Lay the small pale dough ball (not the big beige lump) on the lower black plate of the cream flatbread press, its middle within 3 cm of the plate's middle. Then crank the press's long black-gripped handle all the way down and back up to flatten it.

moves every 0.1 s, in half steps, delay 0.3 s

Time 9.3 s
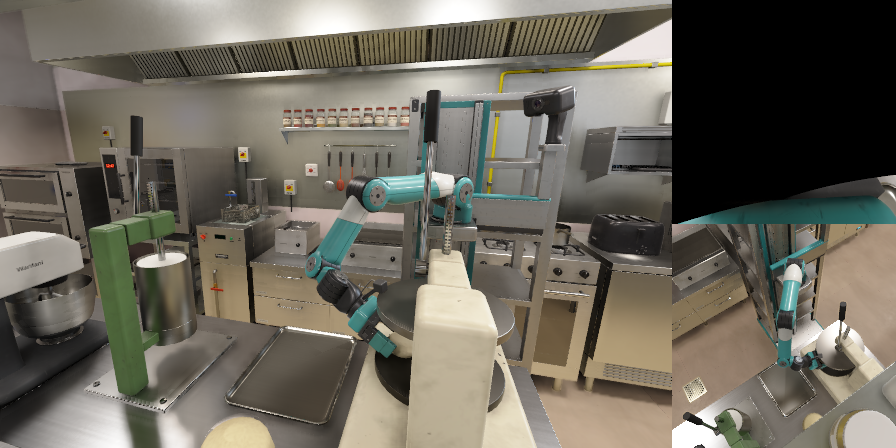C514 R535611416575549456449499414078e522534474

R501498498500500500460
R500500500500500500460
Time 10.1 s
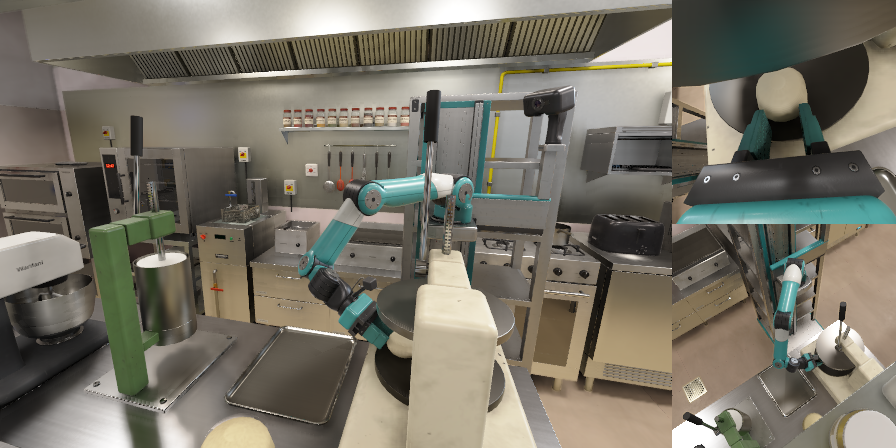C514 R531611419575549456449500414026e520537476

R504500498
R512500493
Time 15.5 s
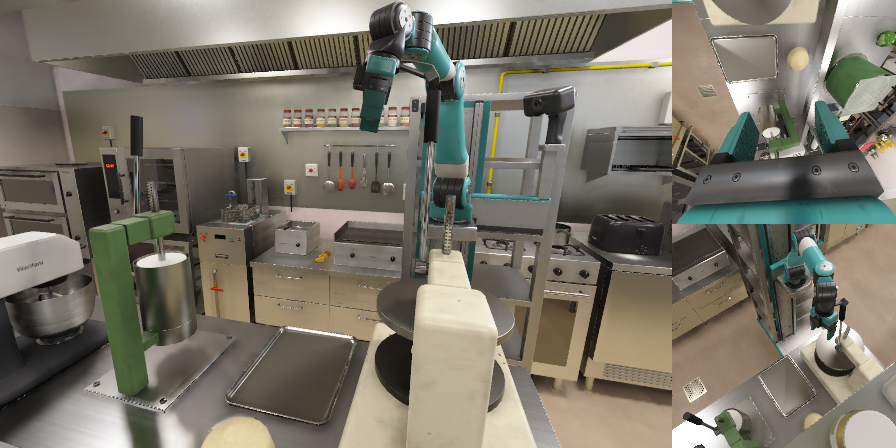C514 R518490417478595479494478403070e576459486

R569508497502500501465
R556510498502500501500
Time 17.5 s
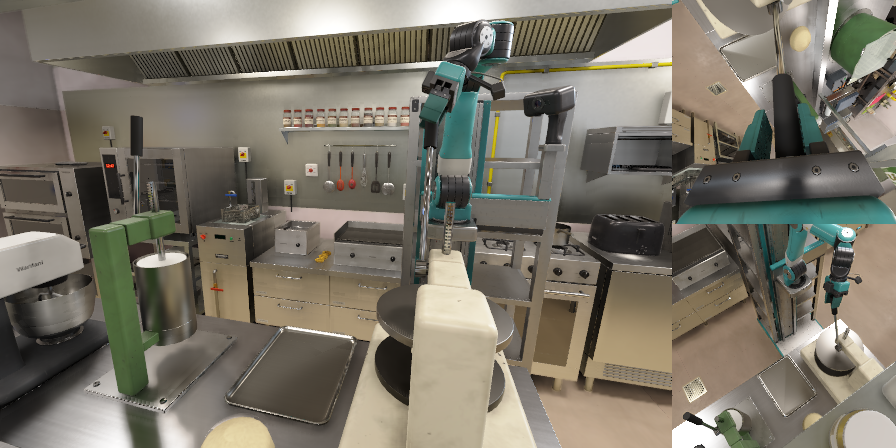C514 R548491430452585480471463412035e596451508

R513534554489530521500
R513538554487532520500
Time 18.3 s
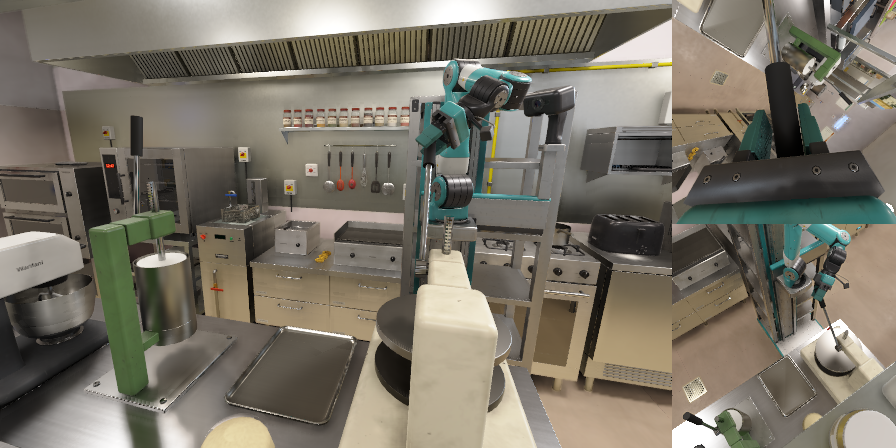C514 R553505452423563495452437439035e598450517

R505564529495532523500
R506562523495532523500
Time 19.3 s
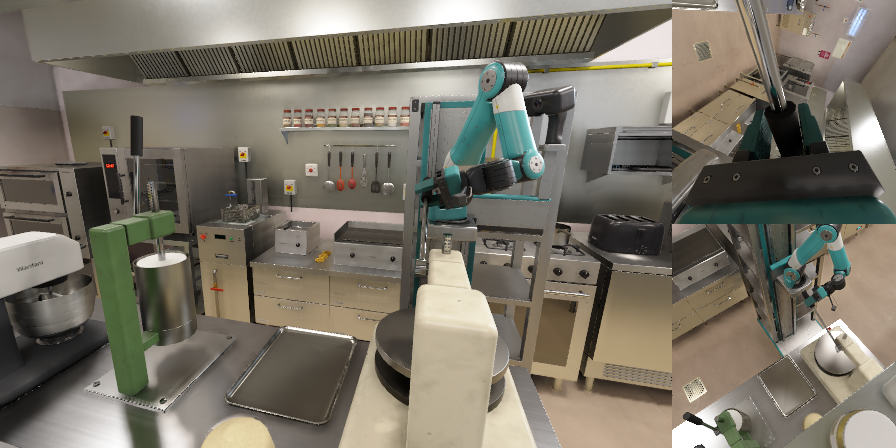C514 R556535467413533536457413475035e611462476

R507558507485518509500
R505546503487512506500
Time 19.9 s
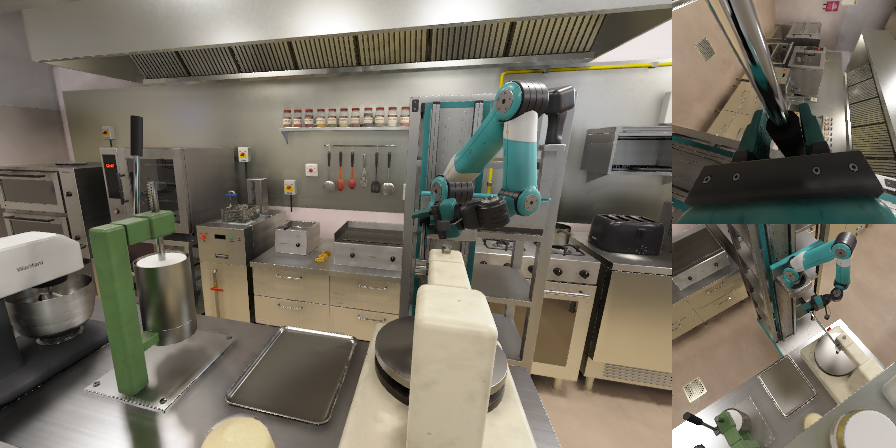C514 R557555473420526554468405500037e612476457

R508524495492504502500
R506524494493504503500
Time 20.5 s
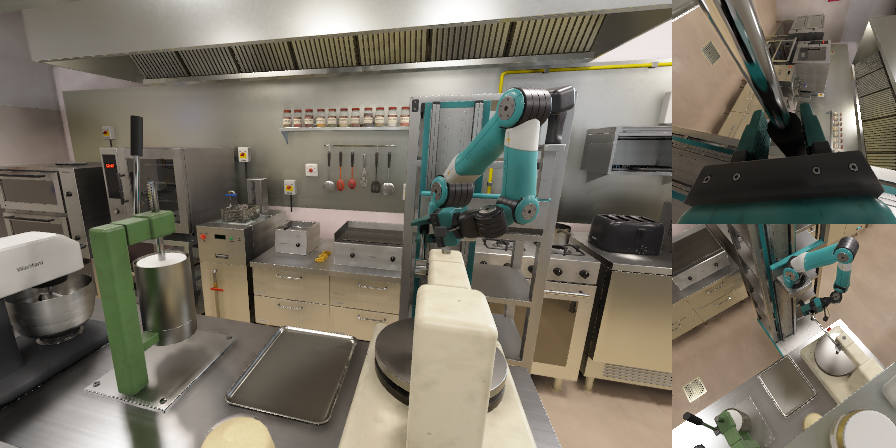C514 R557561473422527556471404506039e612480453

R506524494
R507522493494502501500
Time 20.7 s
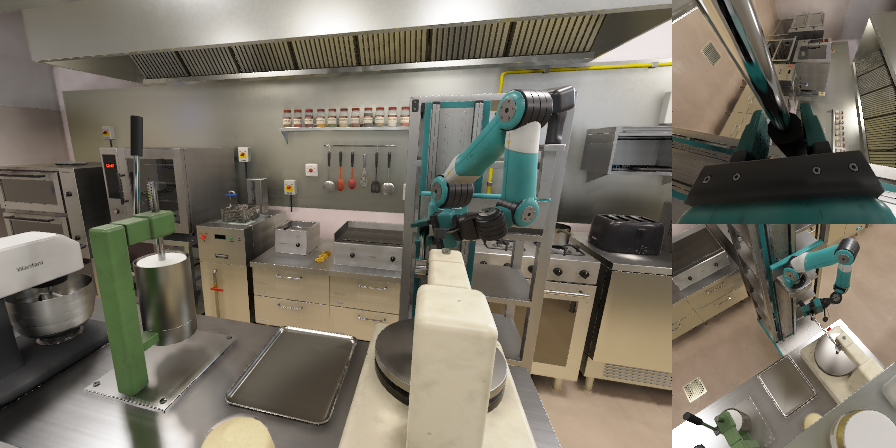C514 R557562473422527556472404508040e612481452

hold
hold
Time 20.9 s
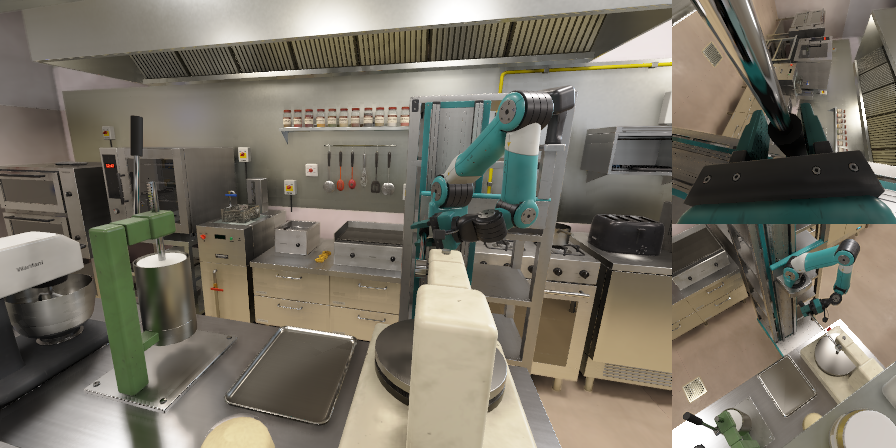C514 R557564473422527557473404510040e612482451

hold
R507496493499498497500
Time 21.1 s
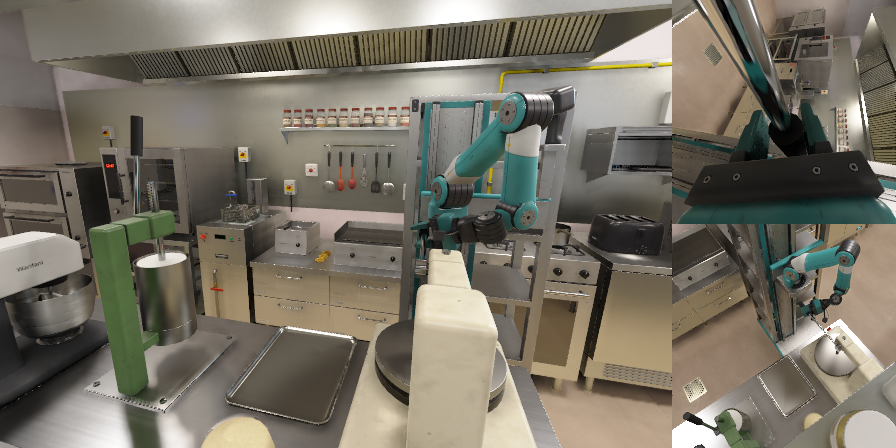C514 R557564473422527557474404510041e612483451

R507476493507494493500
R507448490514488490500
R504426486520482487500
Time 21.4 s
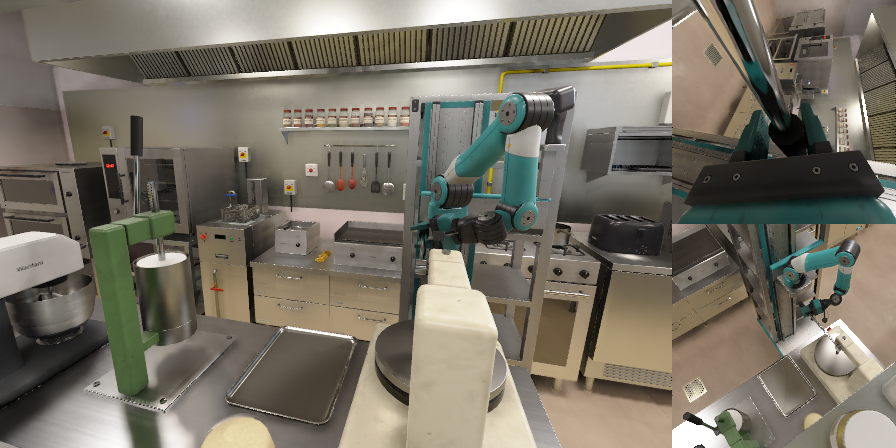C514 R557565473422527557474404510040e612483450

R499412483523478484500
R496412481524474482510
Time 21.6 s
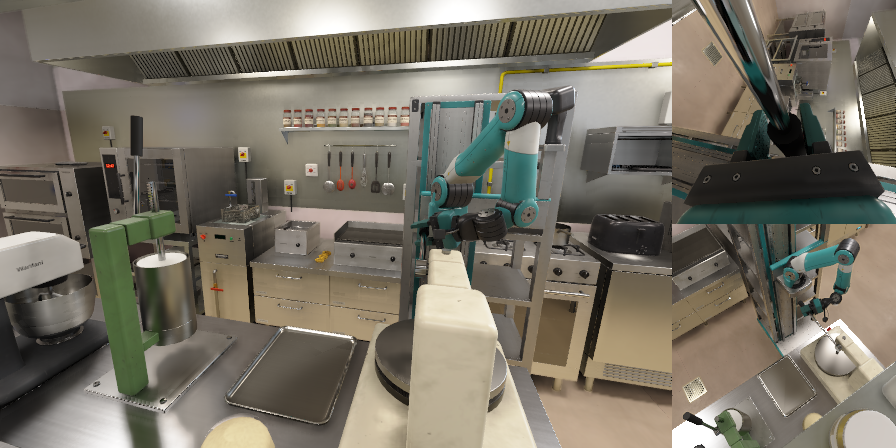C514 R557562473422528556471404507038e612481453

R494420477519472482500
R494424477516468482489
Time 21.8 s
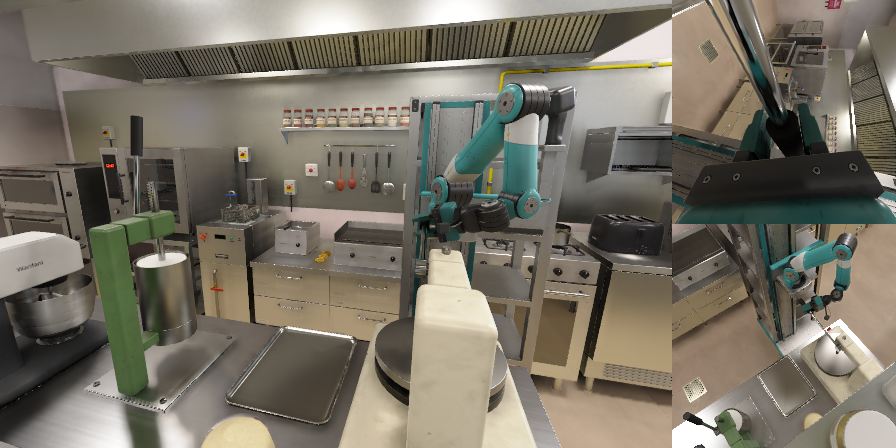C514 R558555472420527553467406499035e613475458

R493432478512466482500
R494434480510466480500
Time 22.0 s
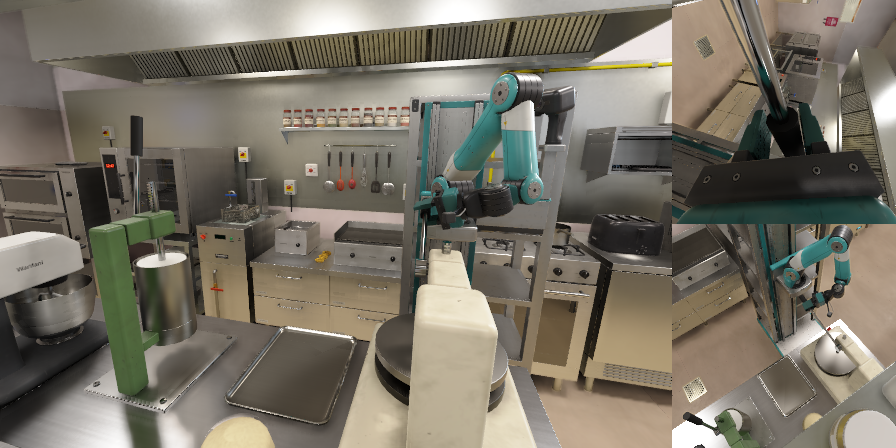C514 R557548471418528550463408491037e612469466

R494436480508466481500
R495440478506466480500
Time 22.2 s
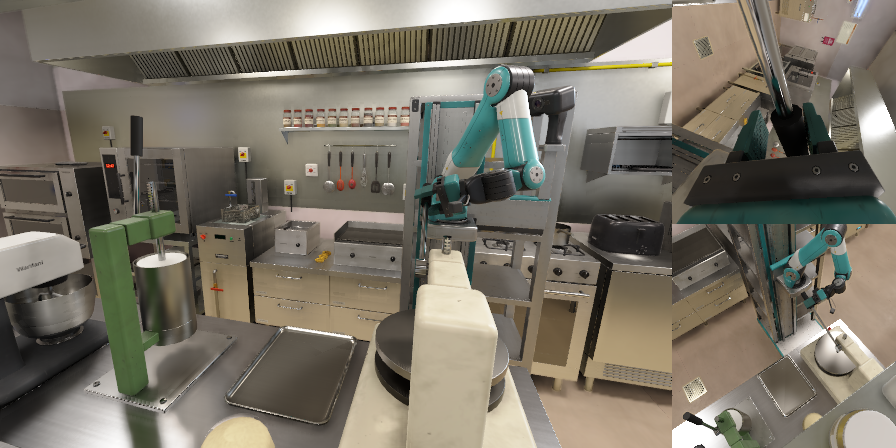C514 R556538468414532541457412479036e611463474

R495438475505466477500
R495436475505468477500
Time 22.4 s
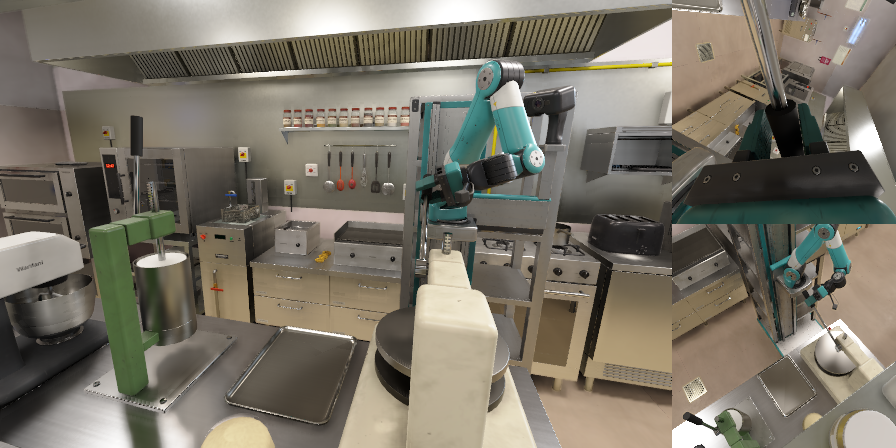C514 R556533466413535534455415472035e608458484

R495434471505468477500
R495438468505468477500
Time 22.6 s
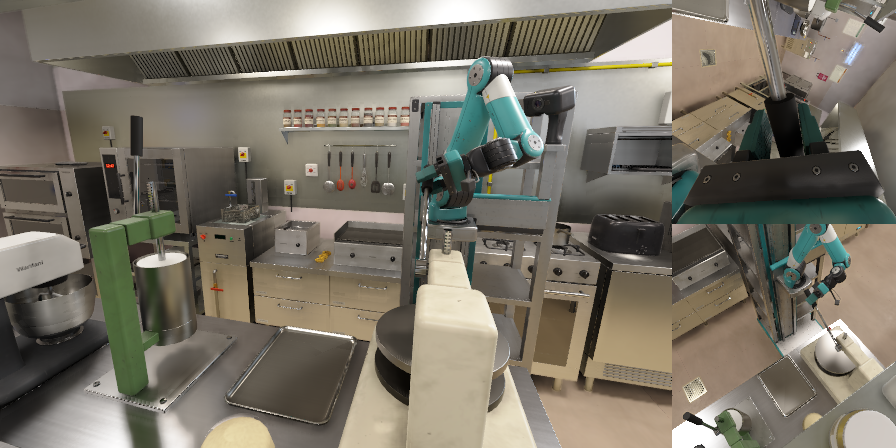C514 R555526463412542522453420463035e606454493

R492438464507468478500
R492442461507468478500
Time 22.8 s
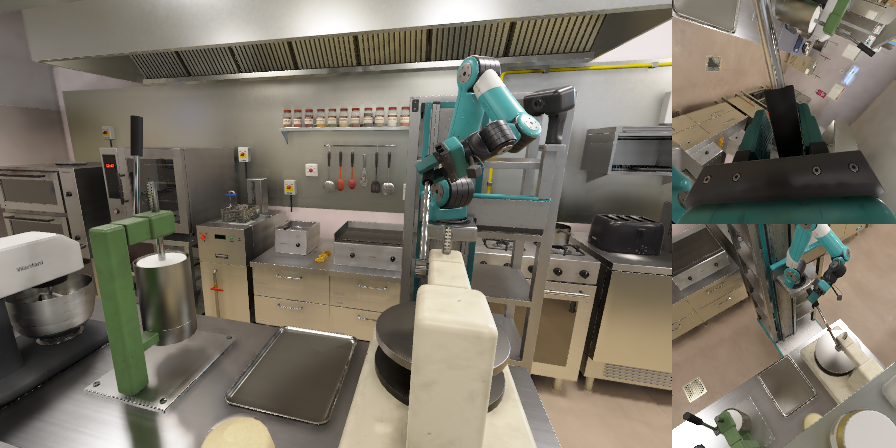C514 R555519460414549513451425455035e602452503

R491446456510468478500
R488448452510468478500
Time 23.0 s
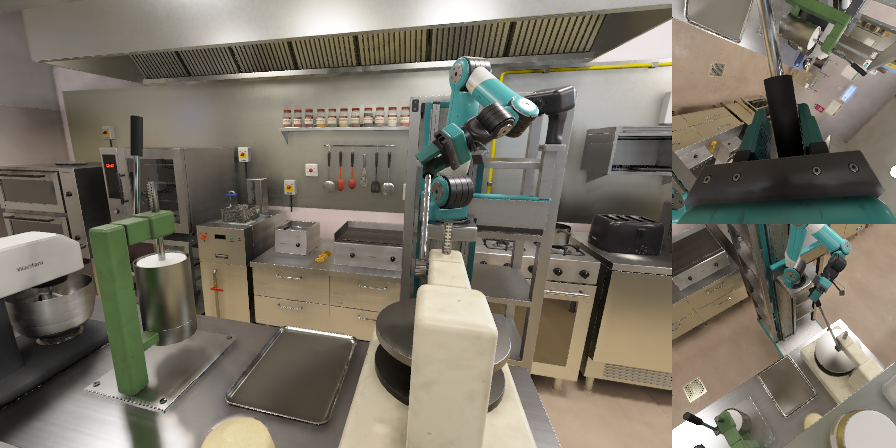C514 R554513457417556504450431448035e600451511

R489452447511468479500
R489458447510468480500
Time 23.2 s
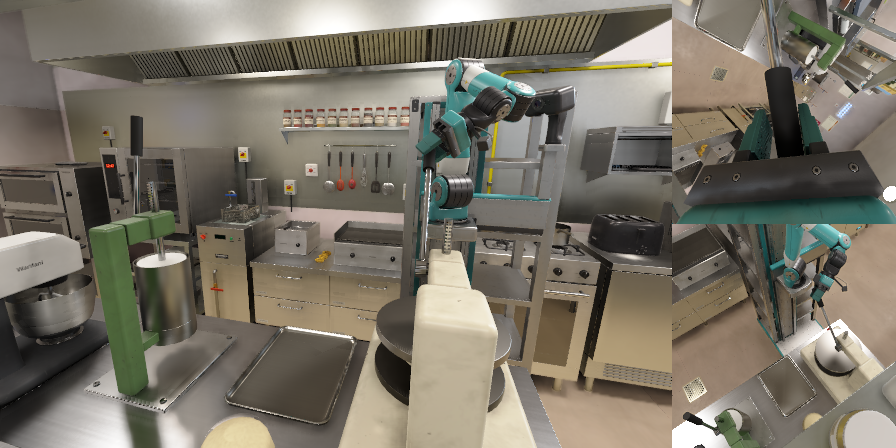C514 R553507453422562497451436441035e598450516

R489466447510468480500
R490468446513468480500
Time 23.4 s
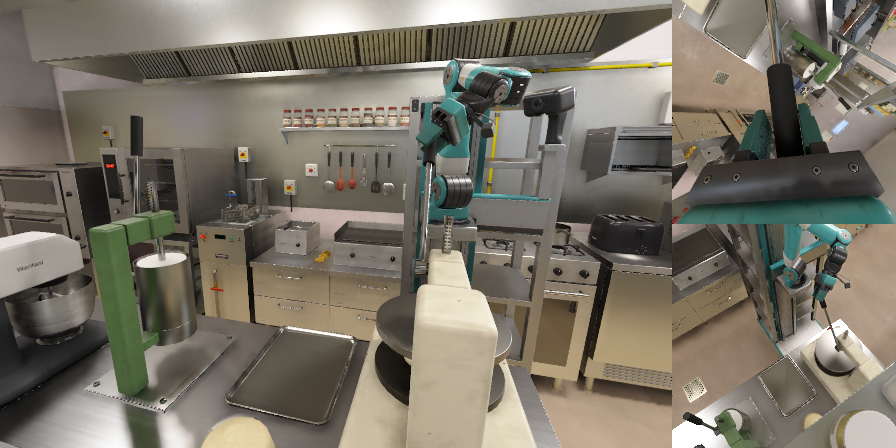C514 R552502448428569491453443433035e598450517

R490472446513468480500
R489478447513468480500
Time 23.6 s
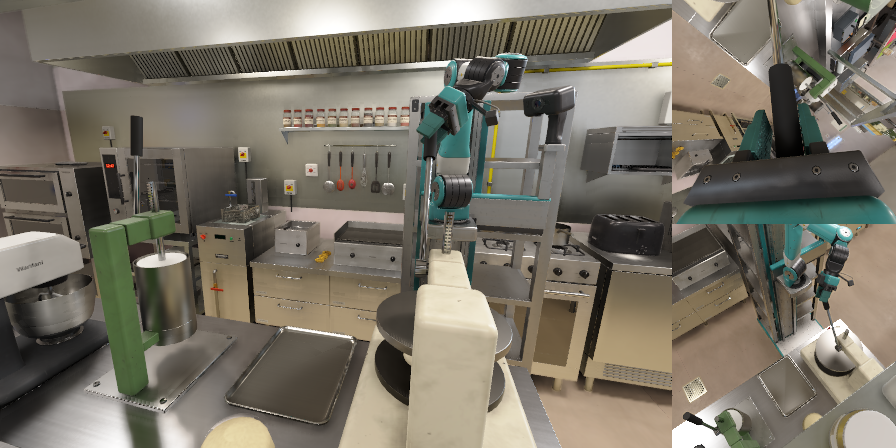C514 R551497442434574487457449425035e598450516

R491480449513468480500
R489484447513470480500
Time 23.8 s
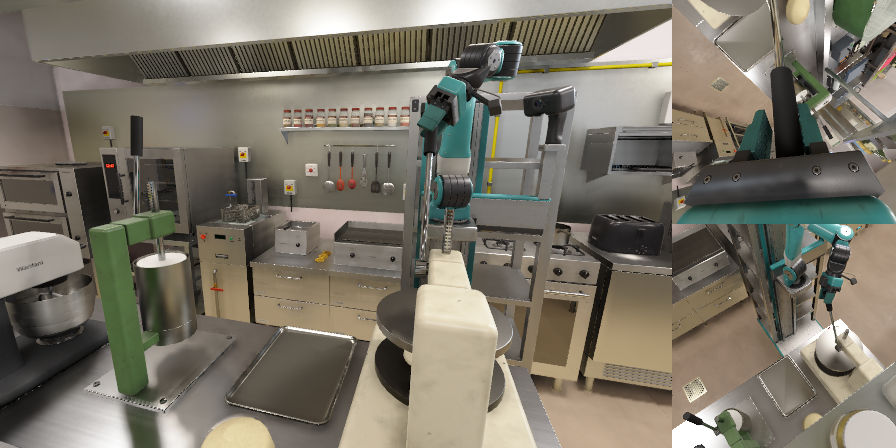C514 R550494437442580483463456419035e597450513

R492488454509472482500
R491490458508474484500
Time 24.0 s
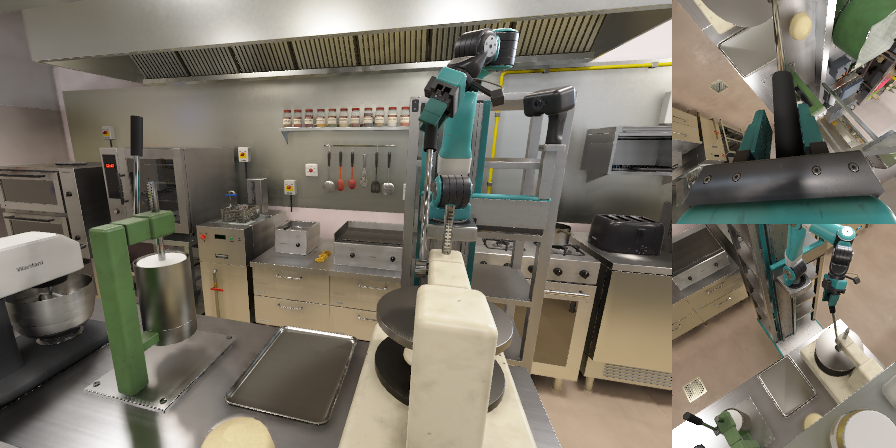C514 R549491431450584481469462413035e597451508

R494492470506480487500
R495496475504484491500
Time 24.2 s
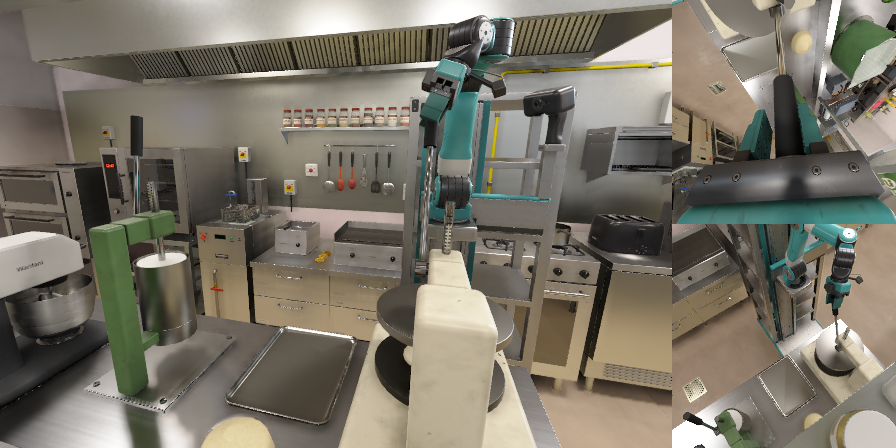C514 R548490426458589480477469408035e595452503

R496496481503486492500
R496496481504488493500
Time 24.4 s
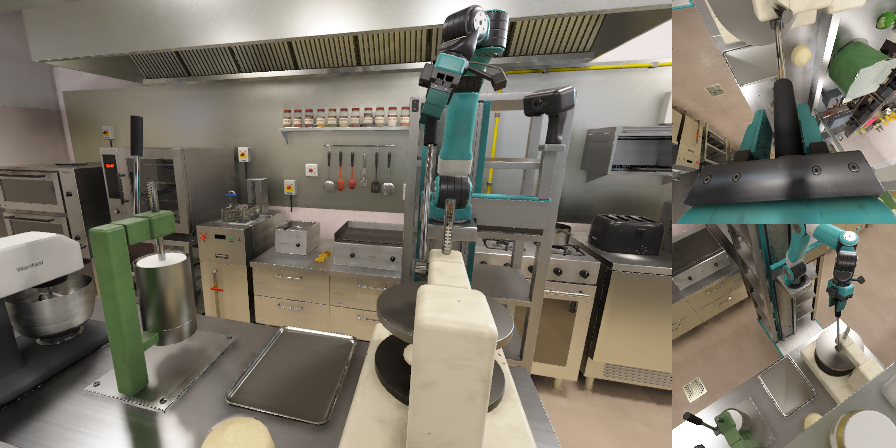C514 R547489423464591480482472406035e593453498

R497498479504488493500
R498498482502490494500
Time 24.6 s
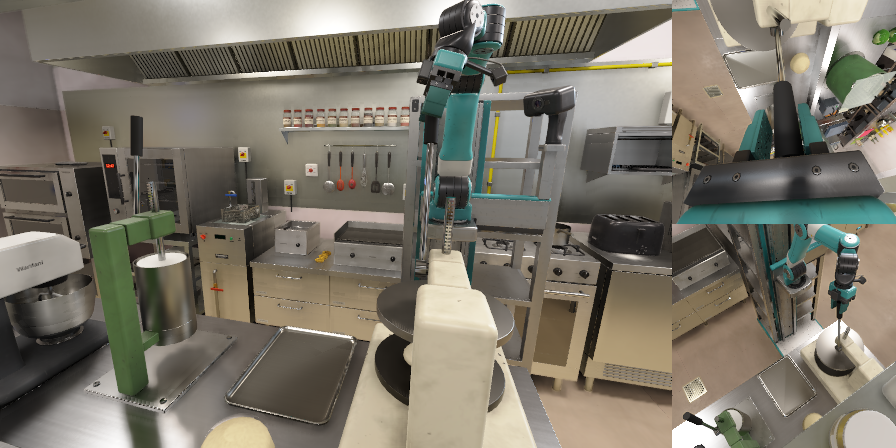C514 R546488419470593479489475404035e592453495

R498498492501494496500
hold
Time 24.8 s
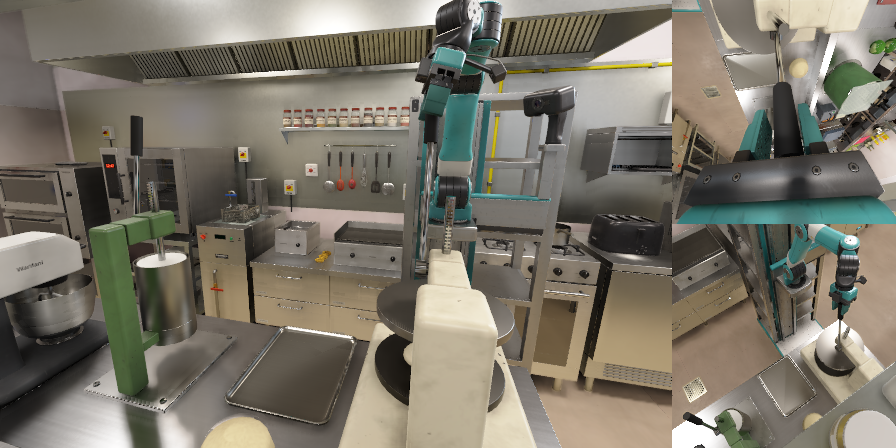C514 R546488417473594480493477403035e591454492

hold
hold
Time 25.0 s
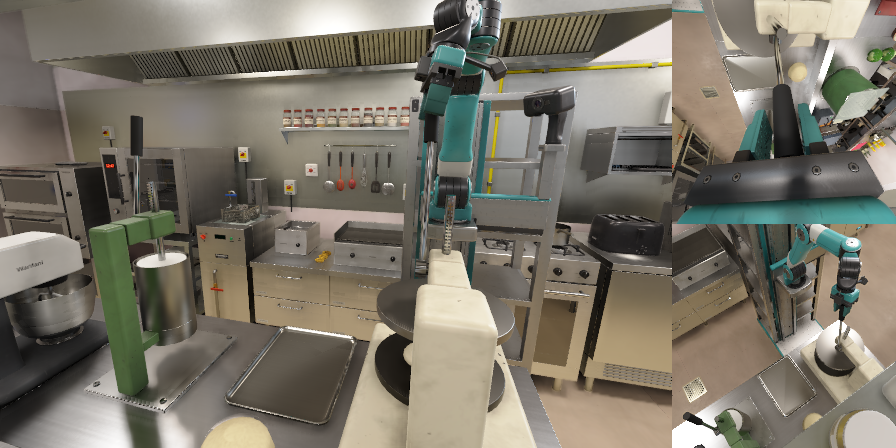C514 R545488415476595480496478403035e590455490

R482496498499502502540
R461492494496502502540
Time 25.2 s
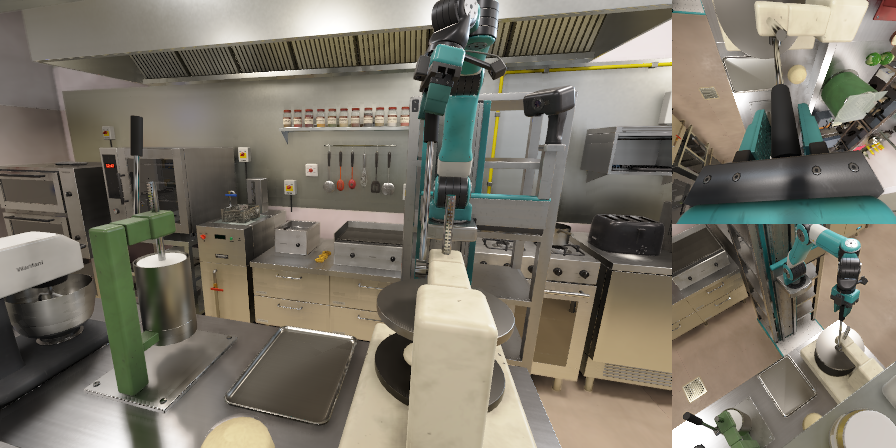C514 R545488415478595480497478402035e589455490

R432486494496502502540
R411480497493502503530
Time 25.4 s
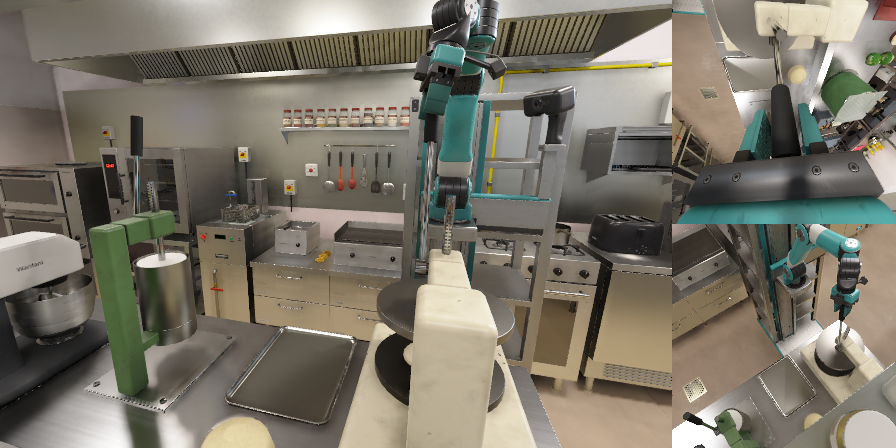C514 R545488415478595480497478402035e589455490

R398482498494502506500
R405480507494502506500
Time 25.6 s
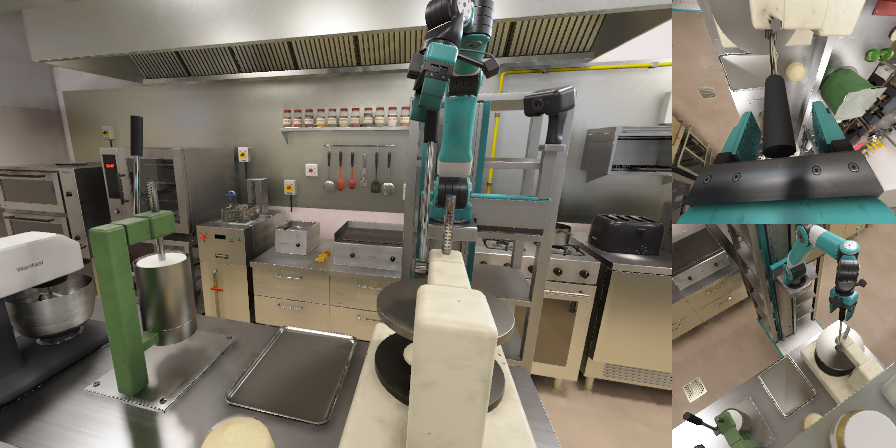C514 R540486414476595478496477403074e588456488

R425484509494502506500
R443488511
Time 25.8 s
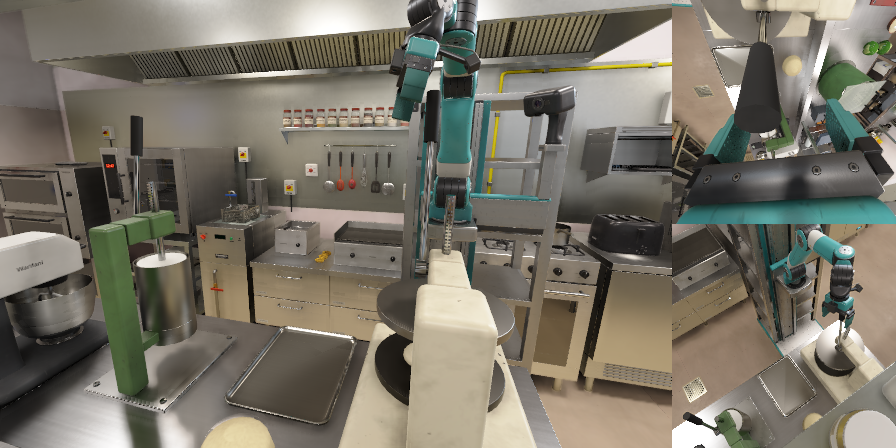C514 R533485413476594477496475403094e584457486

R474492507498502503500
hold
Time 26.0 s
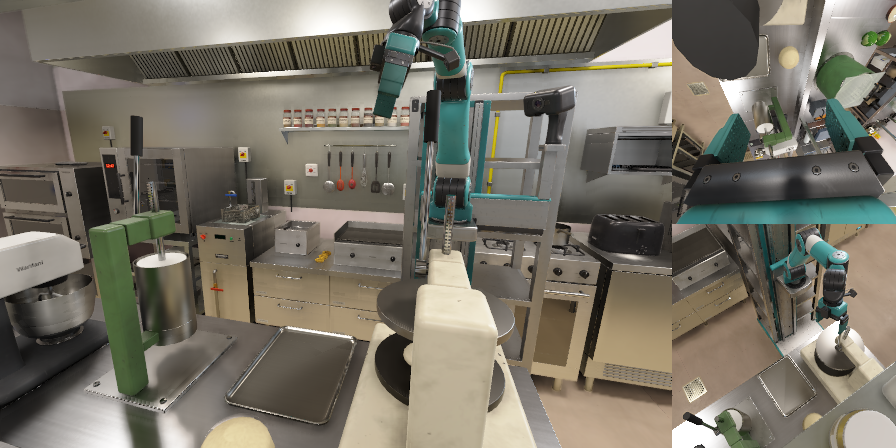C514 R521482414473593475496473404094e579459483

R500500500
hold
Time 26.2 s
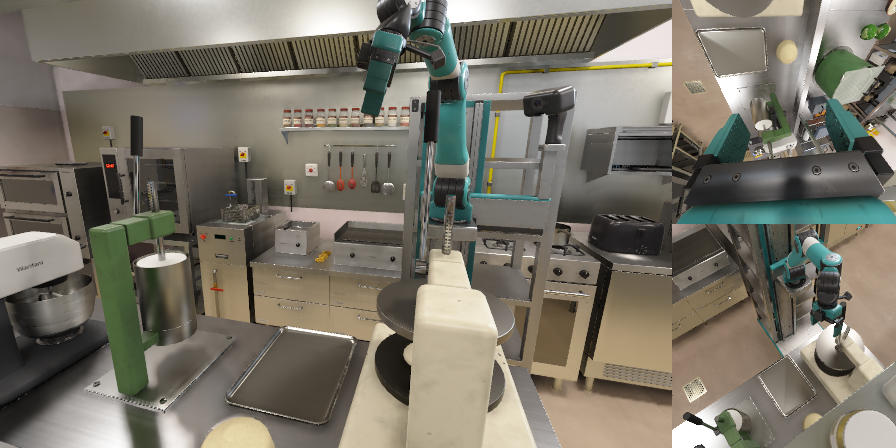C514 R516481416472592474495472404094e576460484

hold
hold
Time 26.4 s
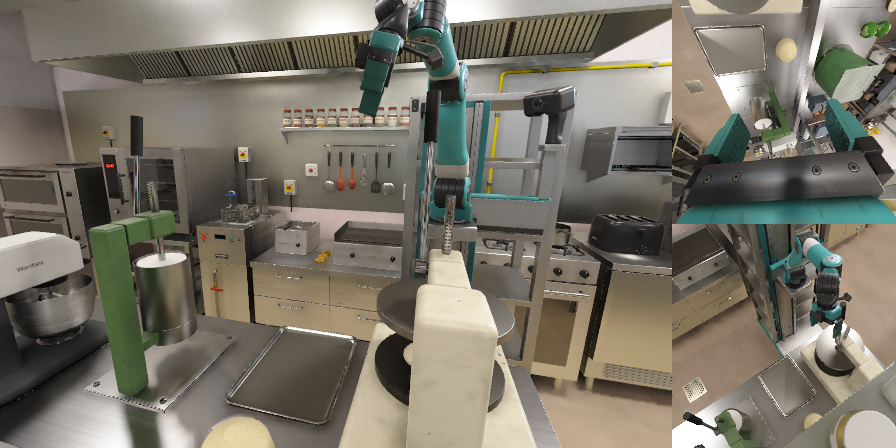C514 R515481416471592474495471404094e576460483

hold
hold
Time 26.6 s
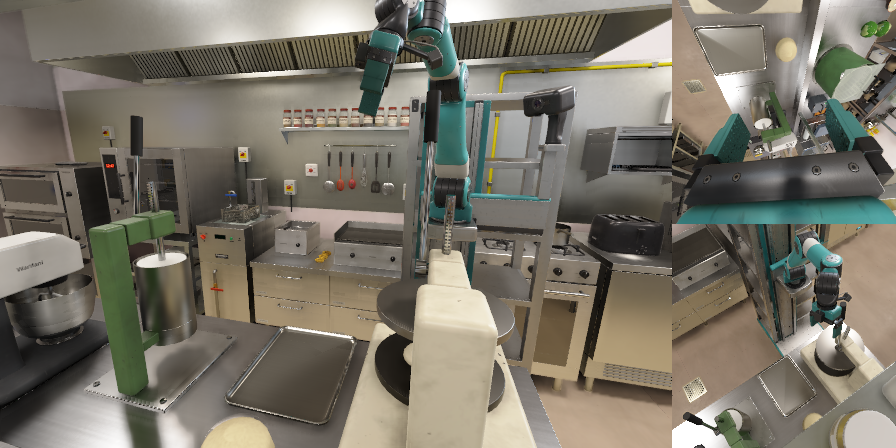C514 R515481416471592474495471404094e576460483

hold
hold
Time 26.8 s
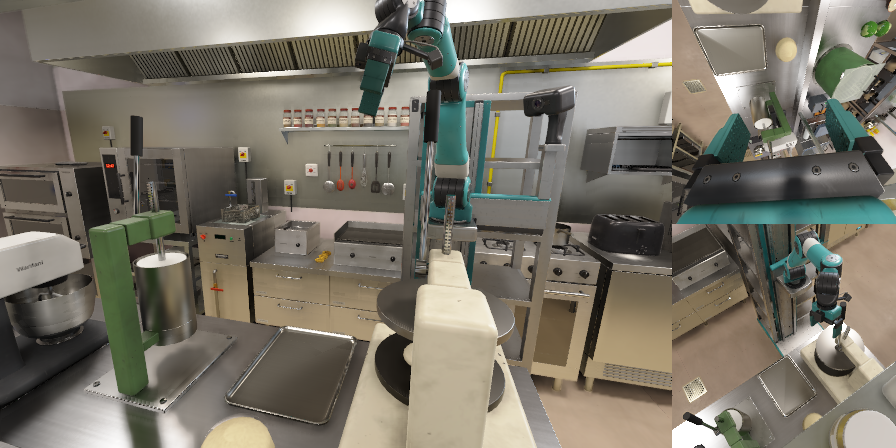C514 R515481416471592474495471404094e576460483

hold
hold
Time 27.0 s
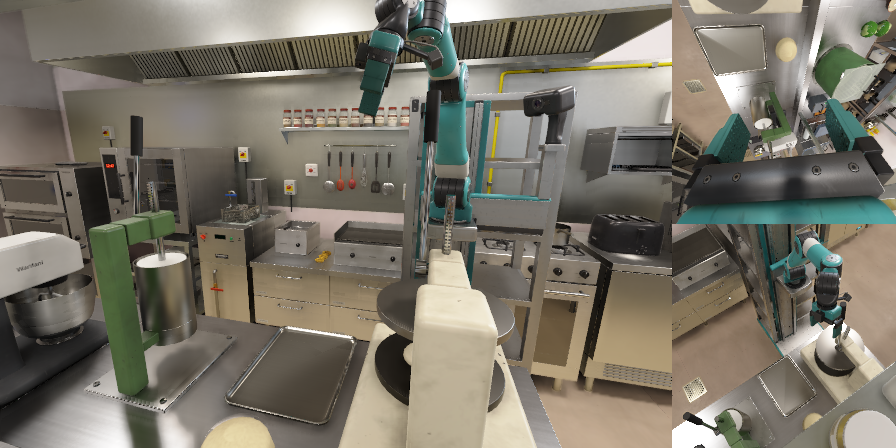C514 R515481416471592474495471404094e576460483

hold
hold
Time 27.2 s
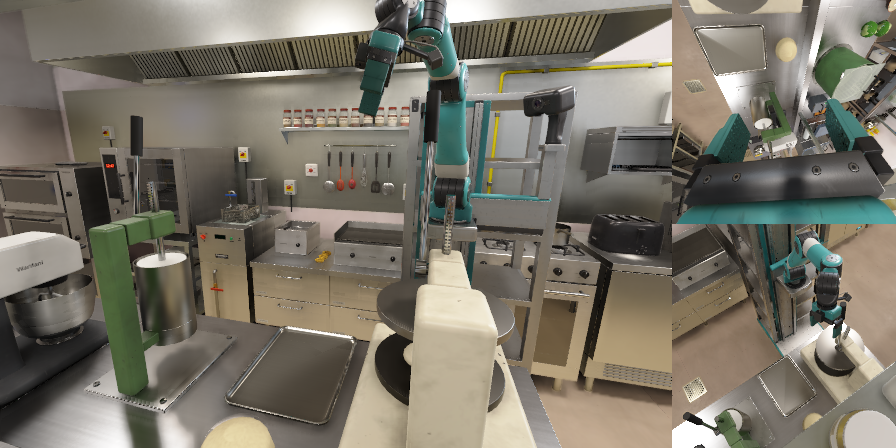C514 R515481416471592474495471404094e576460483

done
